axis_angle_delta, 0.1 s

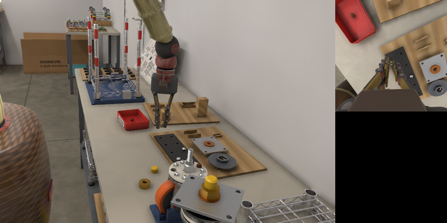R 546 322 82, 0 0 -100, 98 -21 0, 12. Base. Camera 337 -684 542, 20 90 -38, 98 -19 7

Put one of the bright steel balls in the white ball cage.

position: -0.3 -2.4 6.3; rotation: -0.39 0.92 -0.09 0.2; gripper: 0.9
base: 0.0 0.0 0.0
